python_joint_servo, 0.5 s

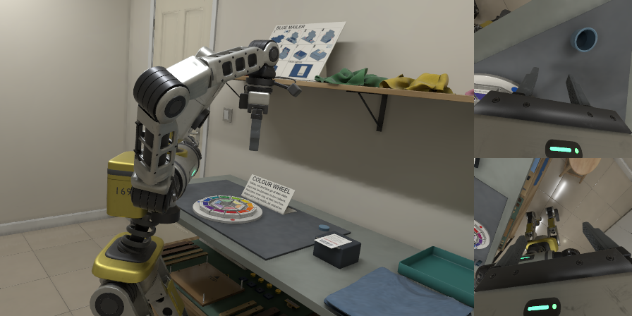R joints -8 144 54 96 -28 108 -132, 283 -189 450, 0 0 -100, 0 -100 0, 110. L joints 50 140 -102 93 -57 56 127, -28 644 76, -4 -1 -100, -14 99 -1, 56. Torso joints 384. Base. Camera 272 -1117 598, -3 98 -20, 99 5 9
right.servo_j([-0.139, 2.517, 0.938, 1.668, -0.496, 1.880, -2.304])
right.gripper.move(0.110)
left.servo_j([0.864, 2.448, -1.773, 1.631, -0.999, 0.975, 2.221])
left.gripper.move(0.056)
torso.move(0.384)
base.move(0.000, 0.000, 0.000)

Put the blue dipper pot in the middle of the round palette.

right.servo_j([-0.139, 2.518, 0.939, 1.666, -0.496, 1.882, -2.304])
left.servo_j([0.948, 2.427, -1.920, 1.356, -0.903, 1.055, 2.264])
